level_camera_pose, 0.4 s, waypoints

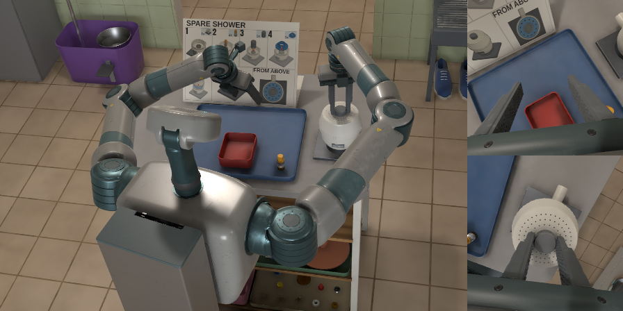R 189 1372 1580, 0 100 0, 100 0 5, 37. L -102 1334 1636, 26 88 40, 84 0 -54, 78. Base. Camera 1537, -8 70 71, 99 11 0
R547843645500600500600500505037 L475834659526588540584500446078 B500500500

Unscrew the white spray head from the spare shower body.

R547843645500600500598500479052
